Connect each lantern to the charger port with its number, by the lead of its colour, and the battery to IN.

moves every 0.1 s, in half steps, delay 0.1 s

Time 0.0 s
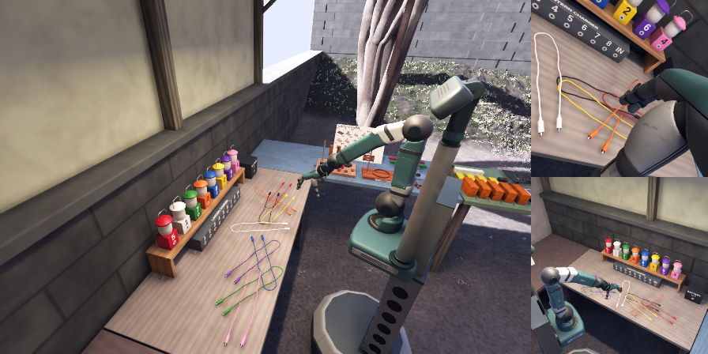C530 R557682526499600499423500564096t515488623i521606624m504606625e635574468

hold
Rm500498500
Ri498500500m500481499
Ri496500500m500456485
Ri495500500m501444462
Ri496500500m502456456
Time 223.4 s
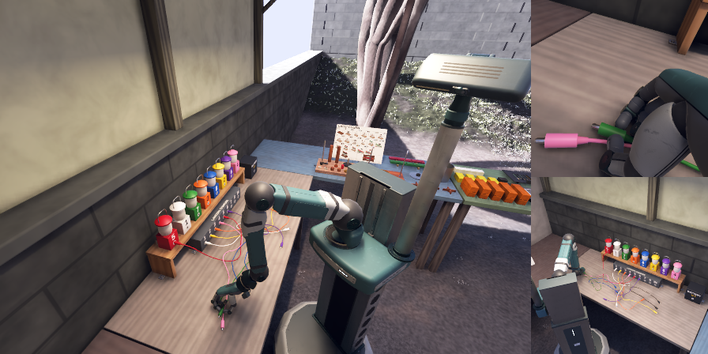C530 R457747401480587455407498538002t517533606i519558608m506543575e495615417

Rt501509496i501491495m501500497
Rt502514493i503487492m501500497
Rt502514493i503487492m500500497
R503508492m500500497
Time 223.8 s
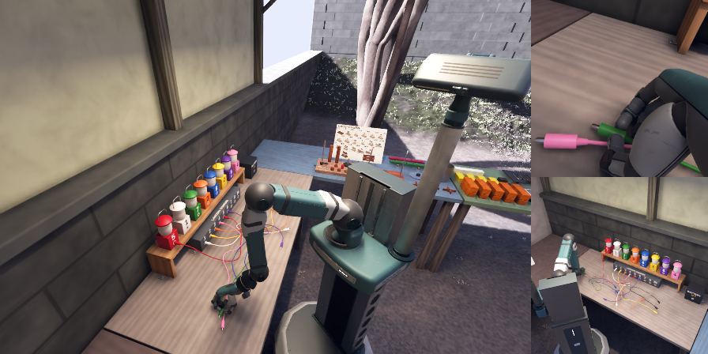C530 R457747401480587455407499538001t517534606i518558608m506543571e495615417

R503506490m500500497
R499496484i503486492m500500497
R494484481498498499500m500500497
R486462475499496502500t501512493i502488493m500500497
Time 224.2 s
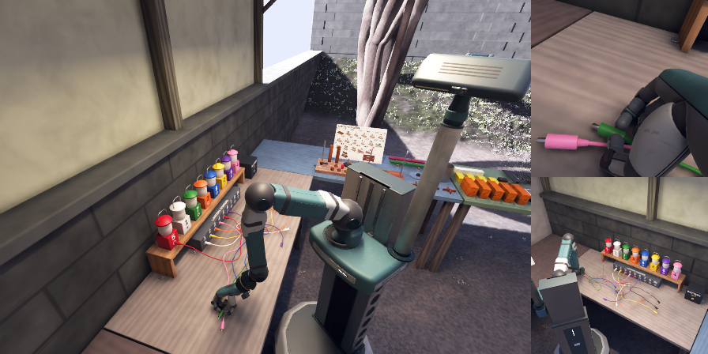C530 R456746399482587454407500537001t518534607i518557608m506543567e496614416

R482440467497496500500t501508496i502492496m500500497
R476420458496496499500t500507497i501493497
R472400453496494499500m500501498
R471388454494496501500
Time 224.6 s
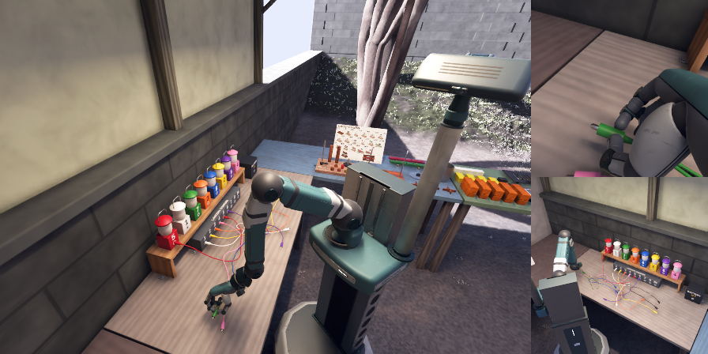C530 R451729391483586451406501534001t517534607i518557608m506543564e504599413

R473382458494498501500t501507496m500501499
R475380470494500501500t501508496i502492496m500501499
R475378480492504501500t501507496i501493496
R479376495492506501500t501508496
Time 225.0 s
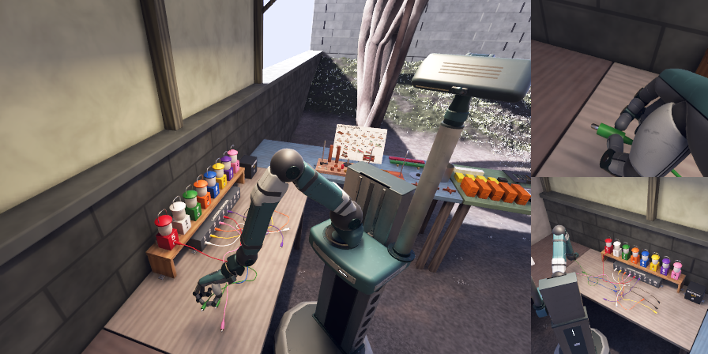C530 R446703384482583447406501534002t518534607i519557608m506545563e519581415

R481376509492508501500t501507496
R484380528492512501500
R488386548493516500500
R493396567493520500500
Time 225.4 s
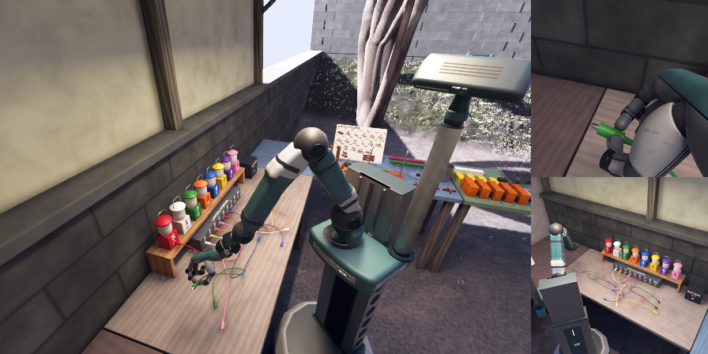C530 R442677389476580445410503543002t518534607i518557608m506545563e536568422

R497404582493522503500t501509495i502492495
R502414593493524503500t501510494i502491494
R503424601494526501500t501511494i502489494
R507434609494528501500t501513493i502488493
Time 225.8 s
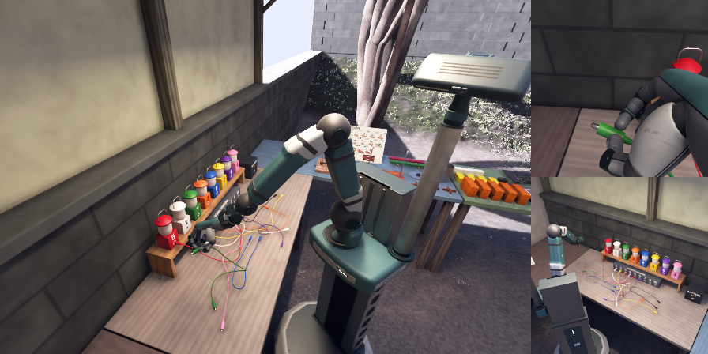C530 R442658408465576446419504558002t518534607i518557608m506545563e552562429

R511440614494530501500t501514492i503487492
R516448618494530501500t501515492i503486491
R519454620494530501500
R524462624494532501500t501515491
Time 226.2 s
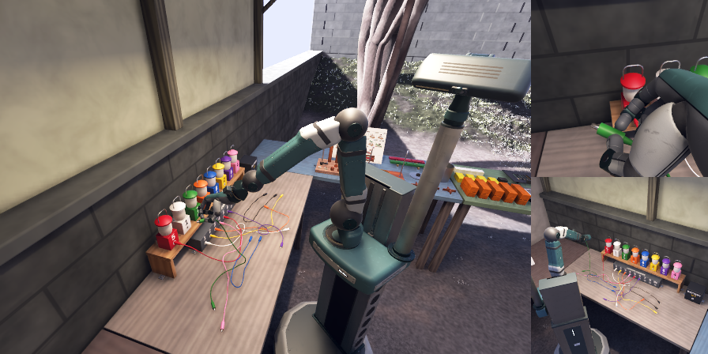C530 R445646432453574451433507574002t518534607i519557608m506545563e564560432

R530468626494532501500
R534474626497534500500
R540480625497534500500
R546486624494534501500
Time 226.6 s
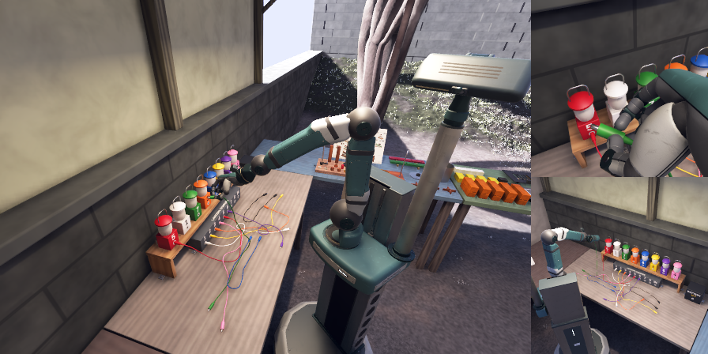C530 R452640457442571461453510588002t517534607i519557608m506545563e572559432

R551490624496536499500
R560494622497534500500
R567496618497536500500
R573498614496536502500
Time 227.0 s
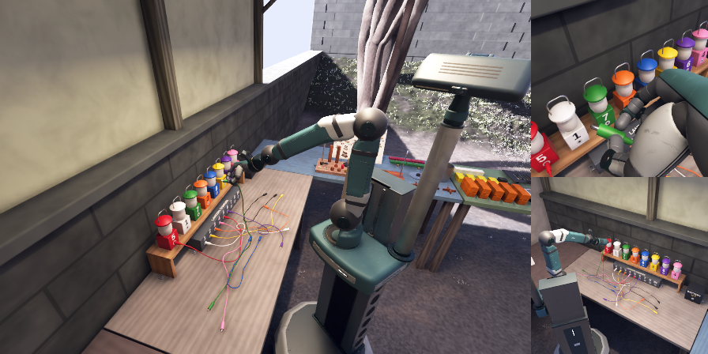C530 R463638482433570474476513596002t517534607i519557608m506545563e576559430

R578500611497536500500
R583500607497536500500
R588500603497536500500
R593500597496536502500
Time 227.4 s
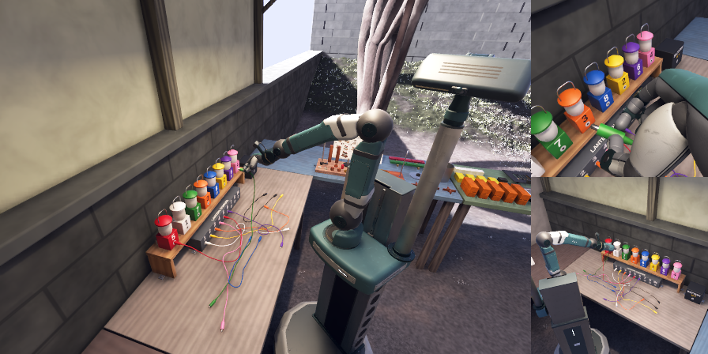C530 R480637503428568490501516599002t517534607i519557608m506545563e578559427

R597498595496536502500
R601496593496536502500
R603498590496538502500
R603502590496536502500
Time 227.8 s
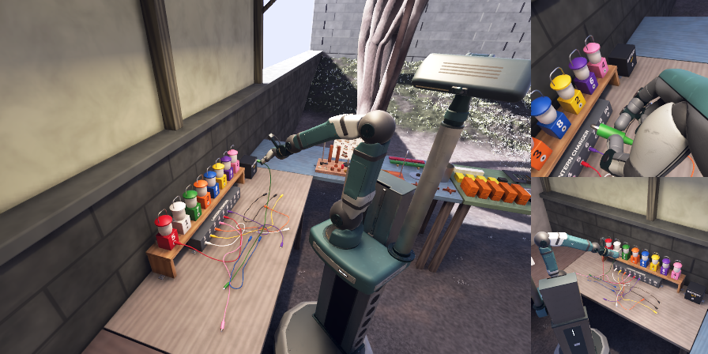C530 R499636522426566507527520594002t517534607i519557608m506545563e578560425

R601508588496536502500
R597522590494534501500
R592536591494532501500
R574560588493526500500
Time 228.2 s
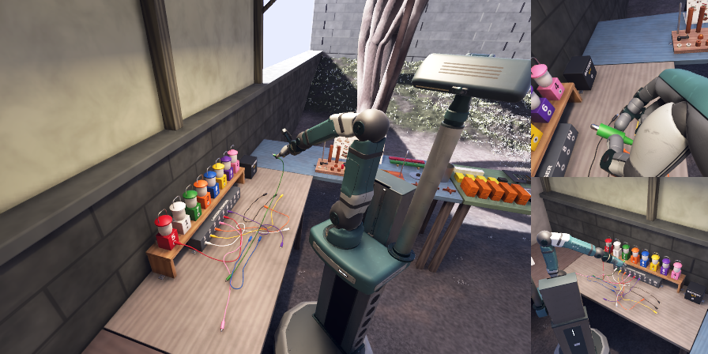C530 R518640540428566522548525584002t517534607i519557608m506545563e574559431

R552584582492518497500
R524604572491510496500
R501614560488504496500
R479618546486498495500
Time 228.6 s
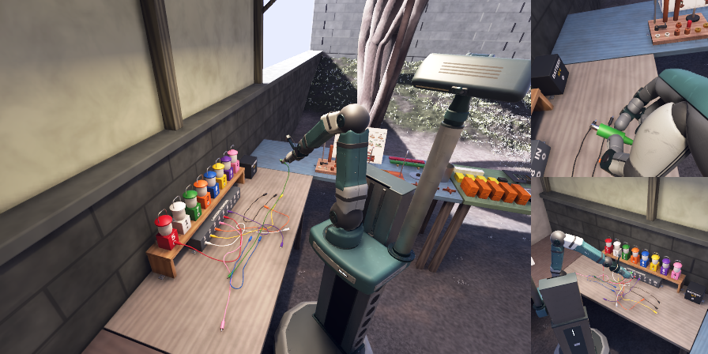C530 R523660555431569523556530578002t517534607i519557608m506545563e566562453

R463618537485494494500
R449616530485492494500
R436610523486490495500
R427604516489486495500
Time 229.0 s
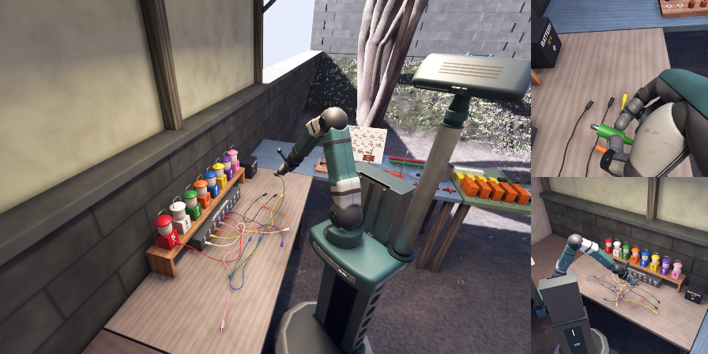C530 R513684561433574511553536577002t517534607i519557608m506545563e557573475

R417598509490482493500
R409592506491478491500
R403586501493476490500
R400582499494474491500
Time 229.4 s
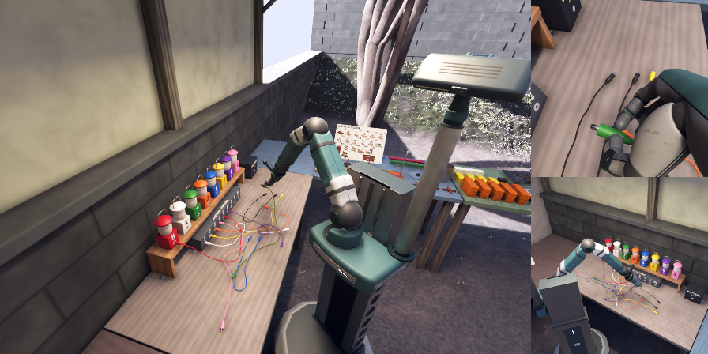C530 R494704562438578495543539582002t517534607i519557608m506545563e544587488

R398582498494474491500
R400586499494476491500
R404590500493480493500
R414594502494486495500
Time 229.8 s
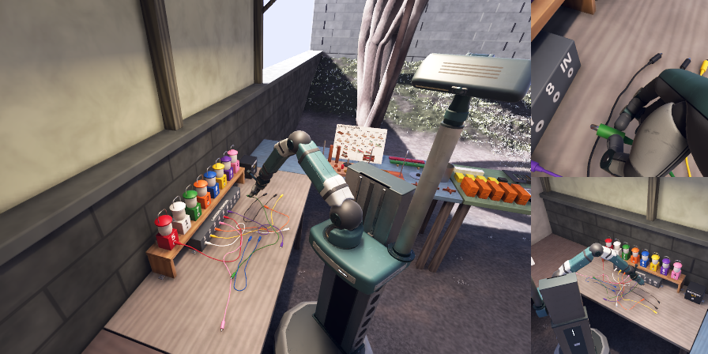C530 R474722562445582481531541586002t517534607i519557608m506545563e531605494

R425596508494490495500
R444584509495492496500
R463564507
R478540504500498500500
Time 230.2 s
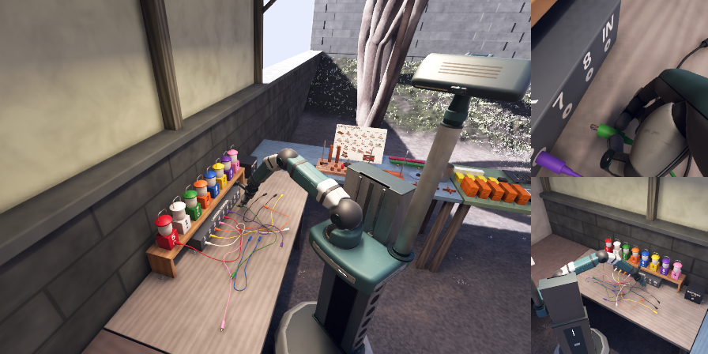C530 R462739563449582475527543586002t517534607i519557608m506545563e523625498

R489522502
R494510501500500500500t502511494i502490494
Rt501507496i501493496
hold
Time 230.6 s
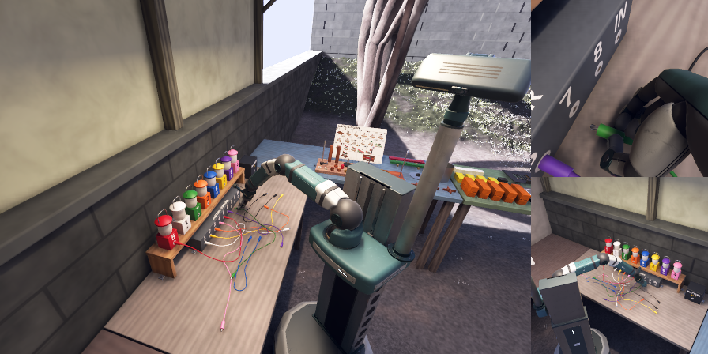C530 R460742563449582474527543586002t518534607i520556608m506545563e522629498

hold
hold
hold
R493496507
